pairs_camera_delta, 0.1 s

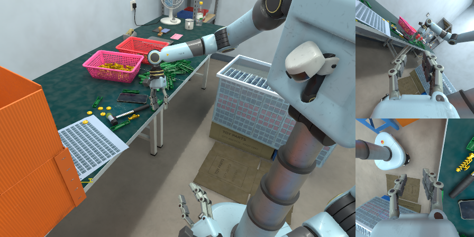R -81 -52 1084, 9 96 28, -91 -4 41, 40. L 31 214 657, -33 -61 72, 74 -64 -21, 40. Camera 744, 5 -77 -64

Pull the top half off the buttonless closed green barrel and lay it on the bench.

R: position x=-11 y=-28 z=+40 rotation rx=+9.1 ry=-3.0 rz=+2.0 | L: position x=+0 y=+0 z=+0
